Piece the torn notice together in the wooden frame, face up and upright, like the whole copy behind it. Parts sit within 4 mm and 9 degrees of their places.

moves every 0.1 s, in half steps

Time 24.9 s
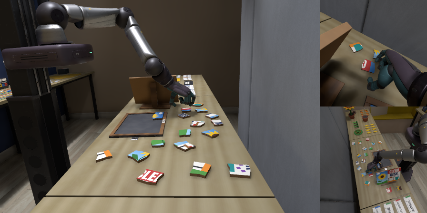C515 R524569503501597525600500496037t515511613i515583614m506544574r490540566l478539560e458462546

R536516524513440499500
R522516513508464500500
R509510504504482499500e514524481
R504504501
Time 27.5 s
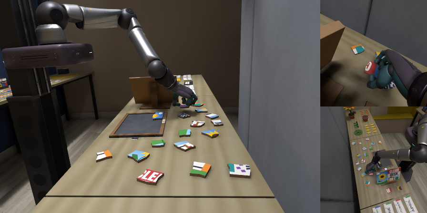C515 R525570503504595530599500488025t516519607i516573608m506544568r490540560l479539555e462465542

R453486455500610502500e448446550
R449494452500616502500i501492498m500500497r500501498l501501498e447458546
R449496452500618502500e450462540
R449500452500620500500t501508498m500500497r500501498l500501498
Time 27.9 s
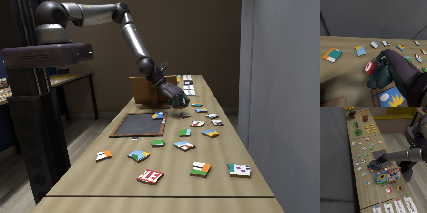C515 R518569495521595521570500429025t516519607i516573608m506544565r490541558l479540553e453456550

R449500452500620500500
R451500452500620502500
R451500454500618502500i501492497m500501499r499501499l500501499
R453500455500618502500
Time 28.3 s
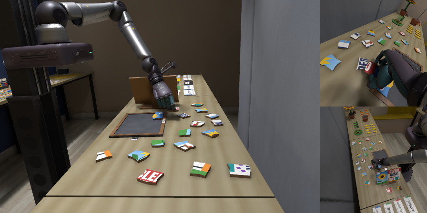C515 R510569486530595503507501400025t517519607i516573608m506545563r490542556l478542551e449453553

R453500455500618502500e527510479
R453500455500620502500e545514465
R455500453500620502500e561514448
R455500453500618502500
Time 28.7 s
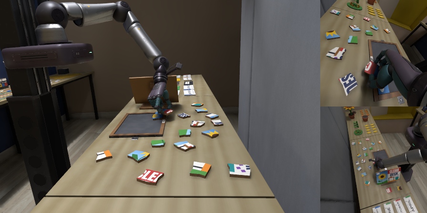C515 R502569478524595483441500419025t517519607i516573608m506545563r490542556l478542551e455455548

R457500452500616502500
R457500454500614502500
R462502457500602500500
R469508465500586500500
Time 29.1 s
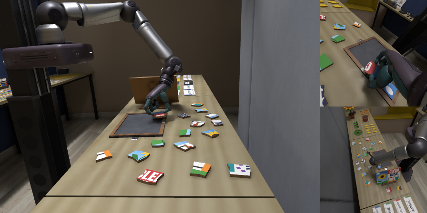C515 R494569470509595471404500470025t517519607i516573608m506545563r490542556l478542551e466457536

R477512473502562500500t499507498i501493497r500501499
R485512484502538500500t500504498i501496498
R492508490502518500500m500500501r500501501l500499501
Rt500503499m500500502r500500502l501499502
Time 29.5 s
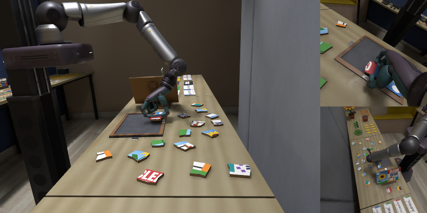C515 R492571467502596471400500493025t517519607i517574608m506545563r490543556l478542551e472459527

R497500497500502500500
Rm500499502
hold
hold
R500514500496510499500
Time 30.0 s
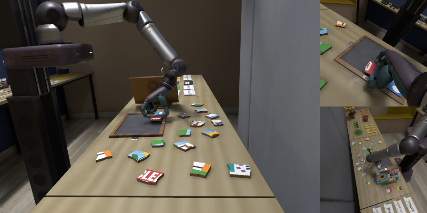C515 R491571467502596471400500493025t517519607i517574608m506544566r490542558l479541553e472459527

R500524502490518500500
R503526505
R505514507494510499500
hold
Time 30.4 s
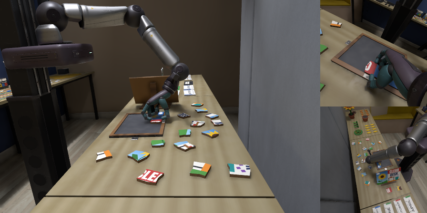C515 R492575468499594466400500501025t517519607i517574608m506544566r490542558l479541553e473464526

R502502502i500497499r500500501
Rt500501500i500499500r500500501
Rt500499500i500501500r500500499
Rt499497501i500503500r500500499
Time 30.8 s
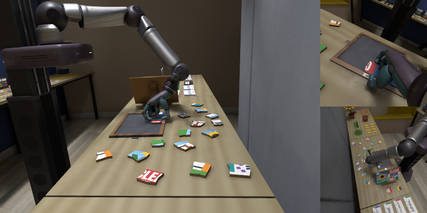C515 R492575468499594466400500502025t517519607i517574608m506544566r490542558l479541553e473464526

hold
Rt500498500
Rt499499500i499502500m500500503r500500502l500500502
Rt500499500i500501500
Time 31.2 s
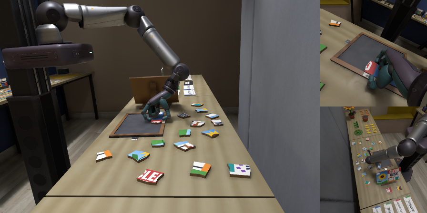C515 R492575468500594466400500502029t516516607i516577608m506544567r490542559l478541554e473464526

Ri500501500m500500505r500499504l500500503
Rr500498503
Rr500499503
Rl500499501
hold
